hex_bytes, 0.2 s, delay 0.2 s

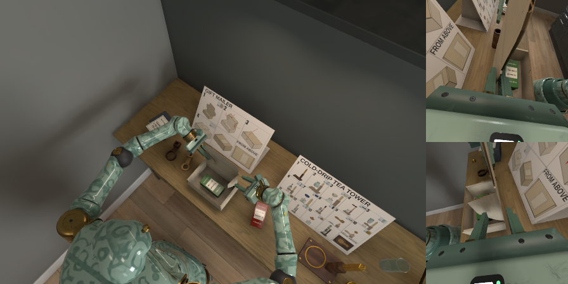R 94 1116 356, -62 57 53, 65 -1 76, 40. L -53 1117 485, 63 57 -53, -64 0 -77, 7. Base. Camera 1280, -3 89 45, 100 3 0

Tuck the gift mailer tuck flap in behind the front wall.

98091176C7FE6557F3B9A800800800800800800F47800800800
